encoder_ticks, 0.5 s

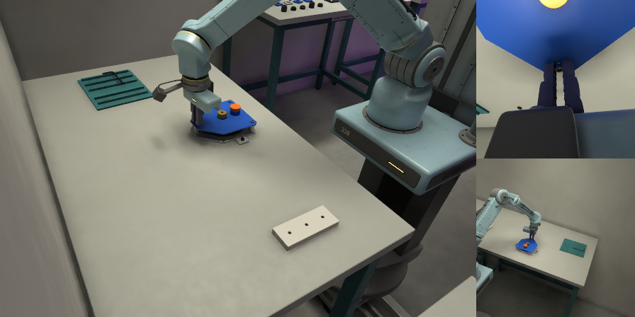R joints 2 49 -30 92 16 56 111, 583 -204 48, 0 1 -100, -14 99 1, 8. Torso joints 530. Base. Camera 924 502 543, -44 -65 -62, -85 52 6
2075,2603,1703,3097,2235,2685,3314,8,530,0,0,2048

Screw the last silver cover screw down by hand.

1988,2647,1553,3111,2361,2743,3745,0,530,0,0,2048
